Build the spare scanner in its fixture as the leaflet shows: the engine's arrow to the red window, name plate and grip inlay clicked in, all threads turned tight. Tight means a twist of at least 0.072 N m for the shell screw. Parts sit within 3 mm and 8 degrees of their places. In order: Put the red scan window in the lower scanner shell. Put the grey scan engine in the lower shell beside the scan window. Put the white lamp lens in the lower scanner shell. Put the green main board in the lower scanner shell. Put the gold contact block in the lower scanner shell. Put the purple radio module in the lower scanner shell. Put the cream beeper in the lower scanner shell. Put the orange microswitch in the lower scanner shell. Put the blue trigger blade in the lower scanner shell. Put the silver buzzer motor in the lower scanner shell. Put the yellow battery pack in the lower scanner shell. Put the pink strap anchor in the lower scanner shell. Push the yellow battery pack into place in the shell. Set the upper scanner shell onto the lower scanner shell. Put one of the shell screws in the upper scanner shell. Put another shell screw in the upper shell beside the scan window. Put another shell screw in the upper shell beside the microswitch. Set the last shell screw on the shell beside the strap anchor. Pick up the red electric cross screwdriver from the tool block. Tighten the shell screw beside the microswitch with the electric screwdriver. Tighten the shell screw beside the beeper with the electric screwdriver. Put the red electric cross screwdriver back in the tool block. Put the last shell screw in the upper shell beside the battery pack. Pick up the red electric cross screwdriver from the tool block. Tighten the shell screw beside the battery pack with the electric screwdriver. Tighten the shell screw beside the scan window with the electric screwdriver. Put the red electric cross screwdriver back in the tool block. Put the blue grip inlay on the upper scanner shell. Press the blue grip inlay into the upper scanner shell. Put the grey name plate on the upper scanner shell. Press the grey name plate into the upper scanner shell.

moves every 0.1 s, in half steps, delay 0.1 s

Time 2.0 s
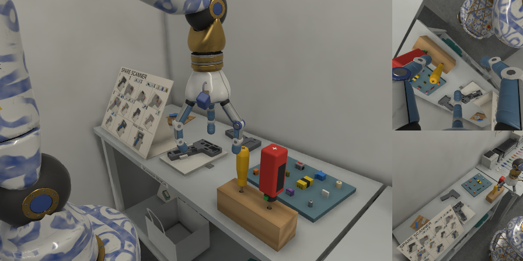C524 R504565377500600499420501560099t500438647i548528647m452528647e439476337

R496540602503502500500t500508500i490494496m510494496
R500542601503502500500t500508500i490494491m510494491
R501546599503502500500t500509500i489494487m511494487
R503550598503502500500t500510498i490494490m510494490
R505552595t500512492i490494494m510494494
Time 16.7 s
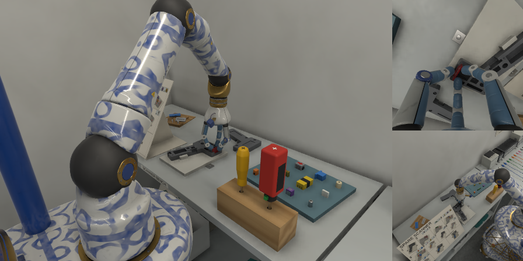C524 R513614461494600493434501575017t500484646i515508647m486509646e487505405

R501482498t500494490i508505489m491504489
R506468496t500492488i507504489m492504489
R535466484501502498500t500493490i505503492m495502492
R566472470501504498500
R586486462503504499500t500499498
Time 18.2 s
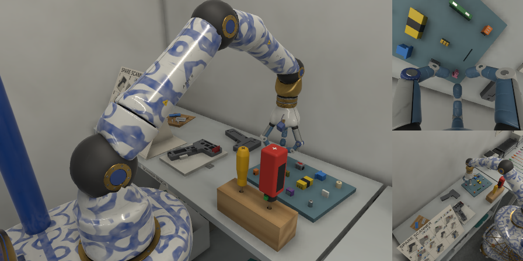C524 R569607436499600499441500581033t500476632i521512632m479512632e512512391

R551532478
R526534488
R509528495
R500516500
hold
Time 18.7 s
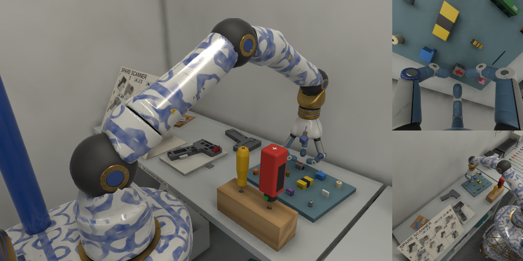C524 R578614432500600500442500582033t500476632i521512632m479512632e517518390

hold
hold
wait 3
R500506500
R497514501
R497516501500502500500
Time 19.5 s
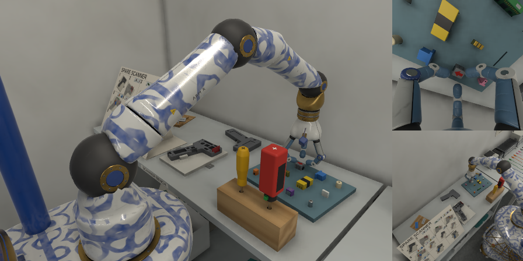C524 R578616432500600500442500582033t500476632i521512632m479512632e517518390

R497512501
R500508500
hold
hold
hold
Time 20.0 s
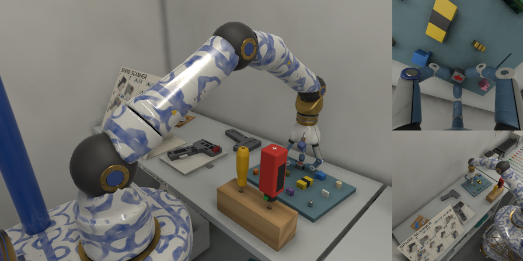C524 R578619432500600500443500582033t500476632i521512632m479512632e518519391

Rt500505500i496498500m504498500
hold
Ri496498500
Rt500503500i496498500m504498500
Rt500503500i496498500m504498500
Rt500503500i496498500
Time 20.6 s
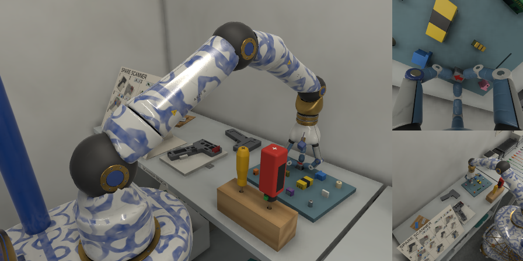C524 R578619432500600500443500582022t500482633i517509633m484509633e518519391

Rt500504500i500501500m500501500
Rt500504500i500501499
Rt500504500m500501499
Rt500500499i497498498m503498498
Rt500501498i494496497m506496497
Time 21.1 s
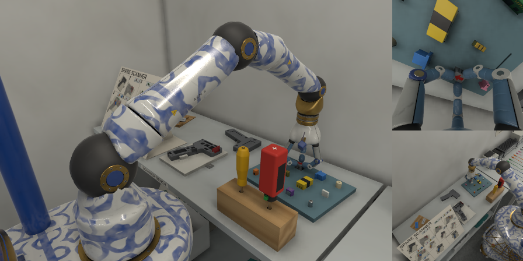C524 R578618432500600500443500582020t500486633i517510633m483510633e518519391

hold
R500490500t500503498i493497497m507497497
R500474500i493498497e489488504
R488454505
R468438515500498500500
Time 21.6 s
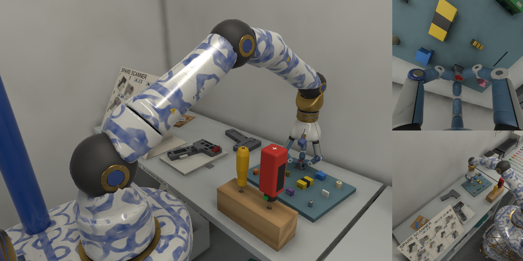C524 R578615432500600500443500582019t500485632i517508633m483508633e517518391

R443444525
R422466535499496502500t500502499
R413486541
R411494545500496500500i492498496m507498496
R407494543500496500500
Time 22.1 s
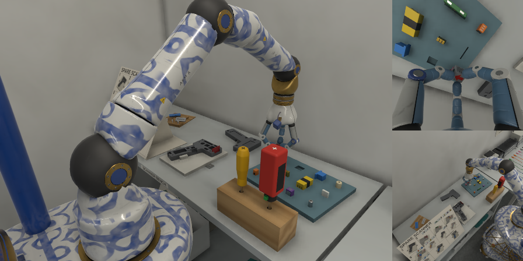C524 R557605442501600501440500580019t500485632i516508633m483508633e503505393

R407494543499496502500
R409496544499496502500
R410496542
R408494542499496502500
R410494542
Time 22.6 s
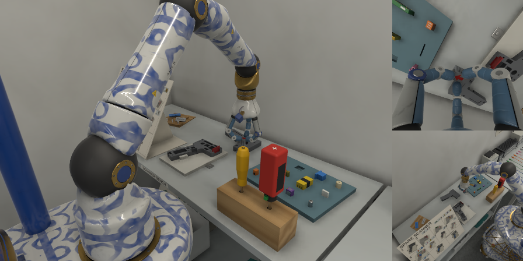C524 R534604453500600500438500579019t500485632i516508633m483508633e493500396

R411496545500496500500
R412498543500496500500i492499496
R426510533t500501499
R452530521499498502500
R476540513
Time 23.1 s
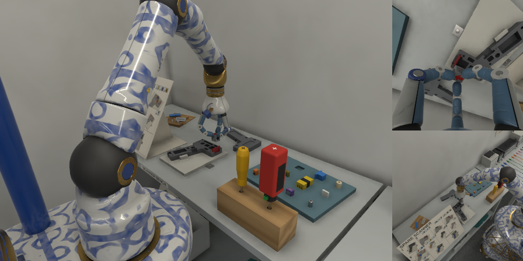C524 R512605464501600500436500577019t500485632i516509633m483508633e483499401

R493534505
R498520499
R501508498t500501500
hold
Ri492499495
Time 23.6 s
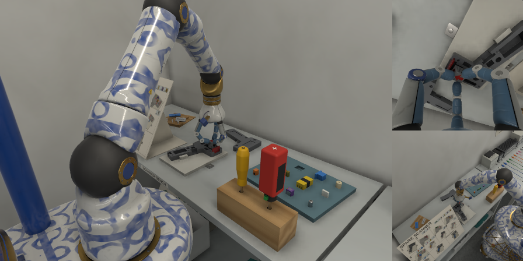C524 R510612465500600500435500576019t500485632i516509633m483508633e484502404

R500498500
hold
hold
Rm508499496
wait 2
R501500498500498500500
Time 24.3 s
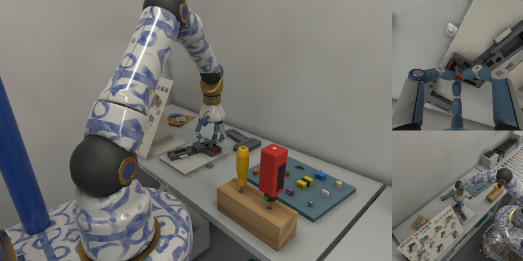C524 R510611465500600500435500576019t500485632i516509632m483508633e484502404

hold
R501500498500498500500
R500502500
R499504502
R499506502m509499495
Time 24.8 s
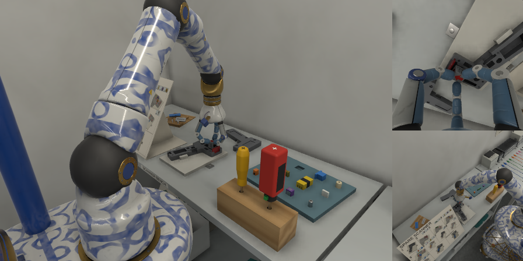C524 R510612465500600500434500575019t500485632i516509632m483508633e484502404

R500506500
R501504498
R501502498
R500502500
hold
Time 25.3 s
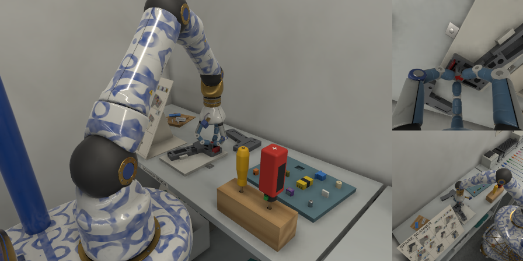C524 R510613465500600500434500575019t500485632i516509632m483508633e484503404

Rt499500500
hold
R500500500
R500504500
R500506500
R500504500
hold
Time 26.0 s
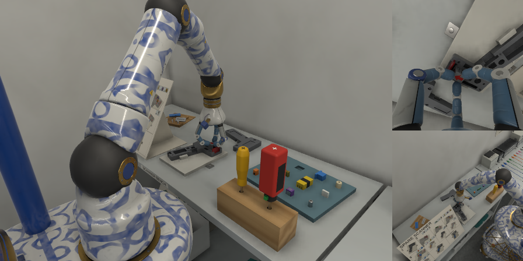C524 R510614465500600500434500575019t500485632i516509632m483508633e484503405

hold
Ri494499497m507499496
Ri498500499m502500499
Rt500499500i501500500m499500500
Rt500498500i501501500m499501500
Rt500497500i502501500m498501500
Rt500494500i504503500m496503500
Rt500493500i504503500
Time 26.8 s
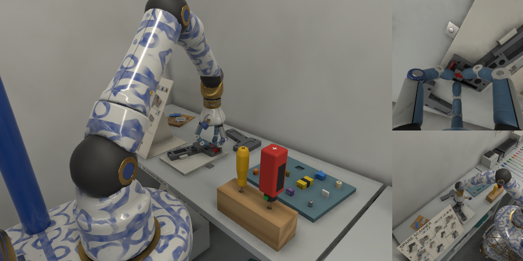C524 R510614465500600500434500575021t500483632i517509632m482509633e484503405

hold
Rm499502499
hold
hold
hold
R500496500
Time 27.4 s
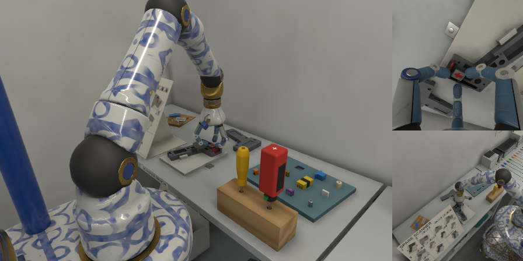C524 R510614465500600500434500575032t500476632i521512632m479512632e484503405

R501480498e489490495
R505464494500504500500
R530464470500520500500
R560472447500538500500
R575484434500548500500
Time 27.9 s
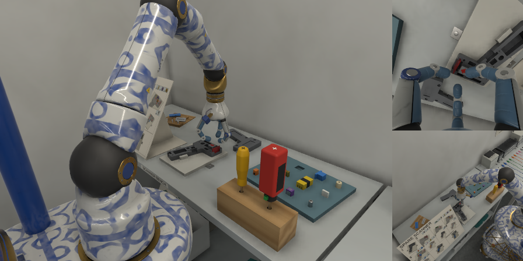C524 R515608460500600500442500582032t500476632i521512632m479512632e483500402

R579492430498552499500
R579494430498550499500
R580496428499552502500
R580496428500552500500
R582496429498552499500
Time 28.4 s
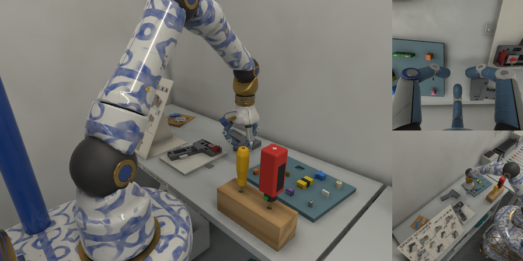C524 R536606441500600500488500599032t500476632i521512632m479512632e489496394

R580496428498550499500
R579496430500550500500
R580496428500552500500
R580498428498552499500e530514493
R579496430498550499500e532518494
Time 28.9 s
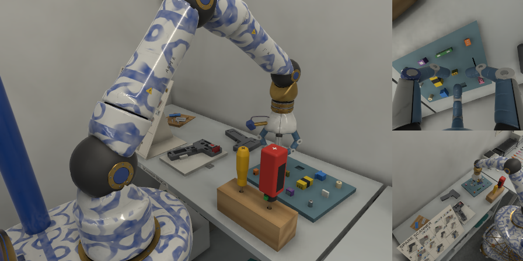C524 R558605421500600500536500593032t500476632i521512632m479512632e497498389

R580496428500550500500e537520489
R580496428500552500500
R578500429500550500500
R567514442500542500500
R551528456501532498500
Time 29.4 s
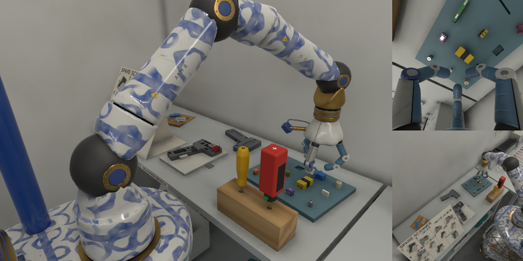C524 R579604402499600500575500566032t500476632i521512632m479512632e508504386

R528532476499518497500
R506528492
R498518499
hold
hold
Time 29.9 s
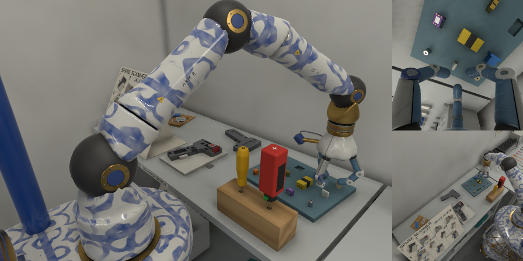C524 R584611397500600500582500557032t500476632i521512632m479512632e514509385

hold
Rt500511504i491495503m509495503
hold
Rt500509503i491495503m509495503
Rt500502502i491495502m509495502
Ri491495501m509495501
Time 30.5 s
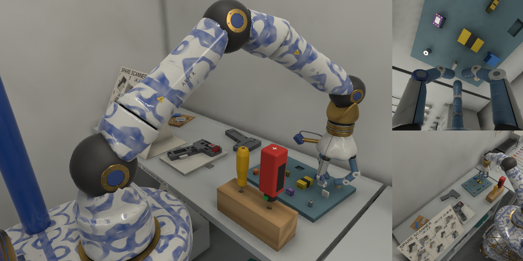C524 R584611397500600500582500557014t500486636i514508636m486508636e514509385

Rt500499502i491495501m509495501
Rt500499502i491494500m509495500
Rt500499502i494496501m507496501
Ri496498503m504498503
Rt500499501i498501503m502500503
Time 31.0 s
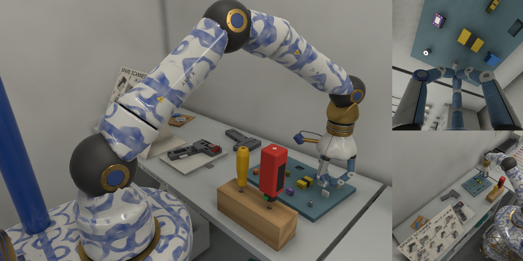C524 R584611397500600500582500558002t500485639i506501640m494502640e514509385

Rt500499502i499502504m500502504
Rt500498503i500502504m499502504
Rt500497503i500502502
Rt500496503
Rt500496503
Rt500496503
Rt500497502
R500500500
R500512500500502500500
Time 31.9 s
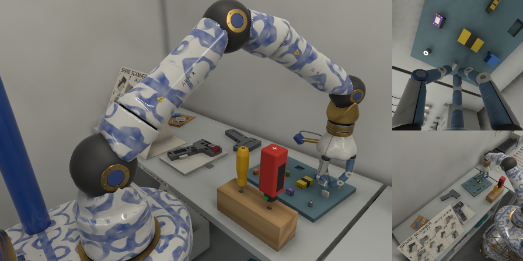C524 R584611397500600500582500558010t500478646i507504647m492504647e514509385

R498524499
R496526498500502500500
R493518496
R495510497
hold
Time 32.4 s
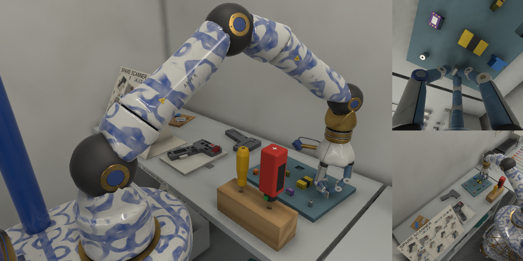C524 R583616397500600500583500556010t500477646i507504647m492504647e515511386

hold
hold
Rt500503501
hold
hold
Rt500503501
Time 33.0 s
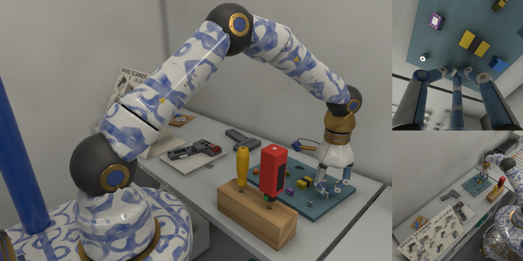C524 R583616397500600500583500556009t500479647i507504647m492504647e515511386

Rt500504500
Rt500504500
Rt500506499
Rt500506499m501500499
Rt500506499m502500499
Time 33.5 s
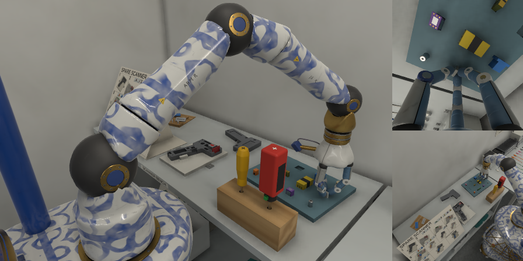C524 R583616397500600500583500556006t500485648i507505647m492504647e515511386

Rt500507498i499498500
Rt500509496i499496499m502498498
Ri499495499m502497498
R500496500t500507496i498494499m502495498
R500482500
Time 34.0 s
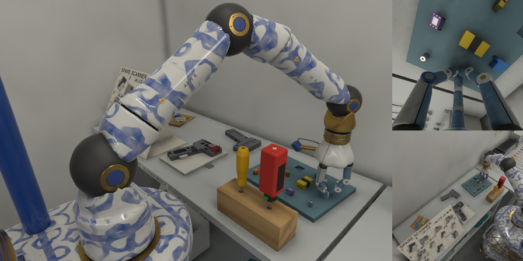C524 R583616397500600500583500556005t500488647i508506647m493506647e515511386

R496464503
R482446518
R464438536
R446454556500498500500
R433480567499496502500
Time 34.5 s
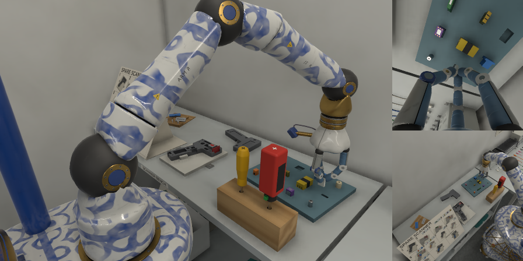C524 R579605401501600500583499556004t500487647i507505648m493505647e509505386

R428494574
R430498575499498502500
R430496575502496501500e455490529
R428496574e455492527
R426496573499496502500
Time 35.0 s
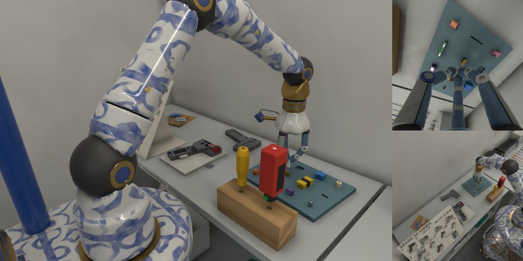C524 R559602423501600500581499559004t500487647i507505648m493505647e493499394

R430496570
R431496573499498502500
R428496574502496501500
R428496574502496501500
R428496574500496500500
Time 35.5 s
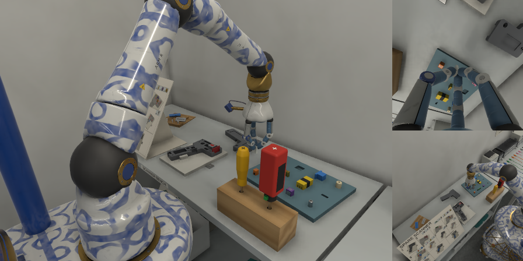C524 R541602441500600500579500561004t500487647i507505648m493505647e485498398

R431496573
R428498574501498503500
R430498570501496503500
R433502567
R451520549
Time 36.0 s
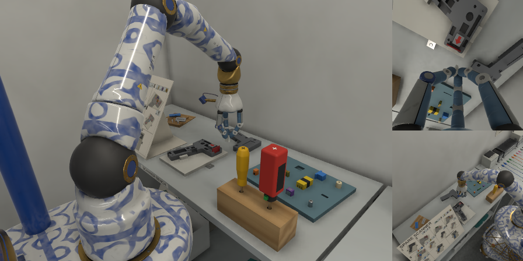C524 R522601461500600500577501564004t500487647i507505648m493505647e477501405

R472536531
R489540513
R496530503
R501514498
R501504498
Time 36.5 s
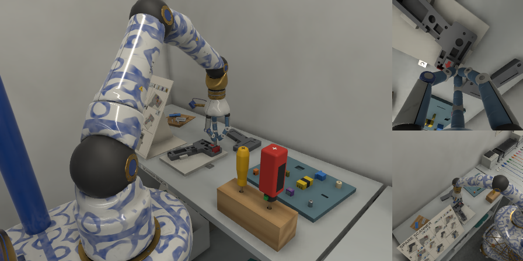C524 R514608469500600500577501564004t500487647i507505648m493505647e475506411

hold
hold
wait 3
R499500502503500499500
R498500504
R499500502503500499500
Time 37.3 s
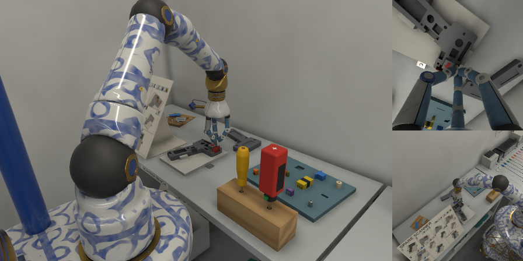C524 R514609469500600501577499564004t500487647i507505648m493505647e475506411

R500504500
R501504498
R503504499
R502504501
R500504500
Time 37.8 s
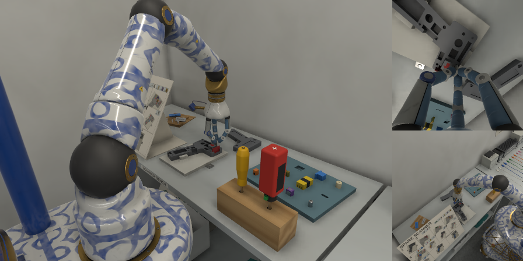C524 R515610469500600502577499564004t500487647i507505648m493505647e475506411

R498504499
hold
R500500500
hold
Rt500497499i503501500m497501500
hold
Rt500497499
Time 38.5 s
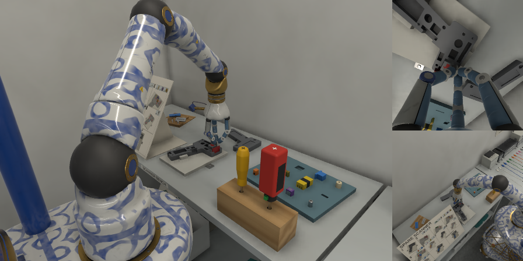C524 R515611469500600502577499564005t500486647i508505648m493506647e475506411

Rt500496500i503502500m497502500
Rt500496500i503502501
Rt500495500i502502500m497501500
Rt500495500i503501500m497501500
Ri503501500m497501500
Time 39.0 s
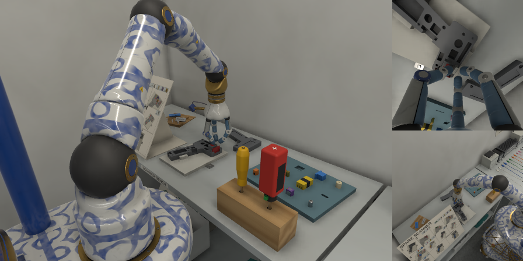C524 R515611469500600502577499564015t500480646i512507648m489508647e475506411

Ri503501500
Ri503501500m498501500
Rm499500500
Ri501501499
hold
R500496500i499500499
R500484500e490494497
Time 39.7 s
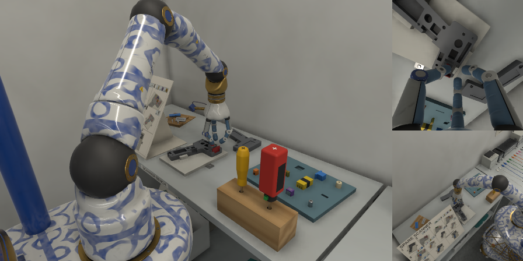C524 R515611469500600502577499564023t500477646i516509647m485509647e475506411

R503470495
R519464471500502500500
R537468447
R549482428500502500500
R553496424498504499500
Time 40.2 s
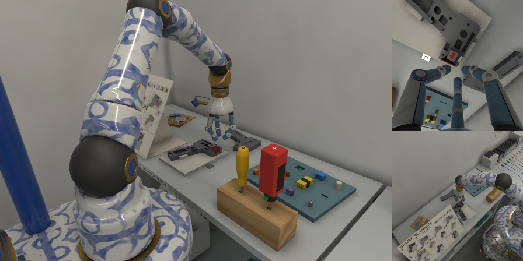C524 R519604463500600502577498563022t500477646i515509647m485509647e475501406

R555500420
R555500420497504501500
R553500419497504501500
R554502417498504499500
R555500420498504499500
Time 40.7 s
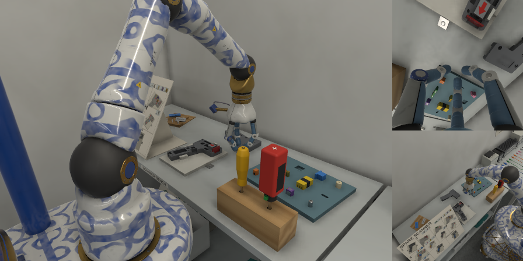C524 R533604441500600501580499561022t500477646i515509647m485508647e481496397

R556500418
R555500420498504499500
R552504423
R541520440e525508495
R528534461498502499500
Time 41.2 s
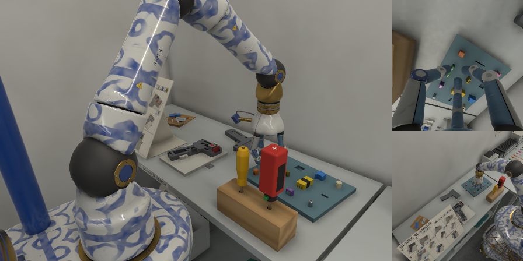C524 R548604419500600501581499558022t500477646i515509647m485508647e489493389

R514534480
R504526493
R498514499500500500500
hold
hold
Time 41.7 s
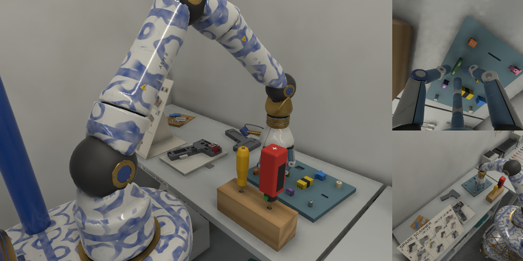C524 R551611414500600500582500557022t500477646i515509647m485508647e493497391

hold
hold
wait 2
R502512501500498500500
R502524501
R498524499500498500500
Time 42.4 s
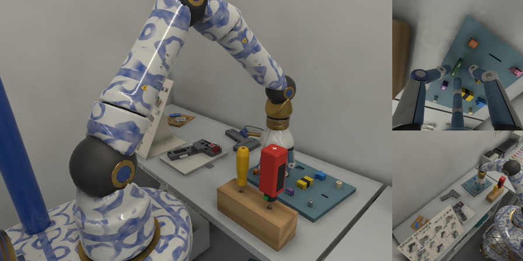C524 R552614414500600500581500558022t500477646i515509647m485508647e494498392

R493516496
R496508496
hold
R500500500
hold
Rt500503501
hold
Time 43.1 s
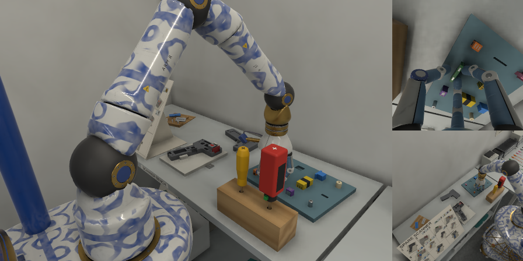C524 R551616413501600500581500559022t500477646i515509647m485508647e495498392

Rt500503501
Rt500503501
Rt500503501
Rt500503501
Rt500503501
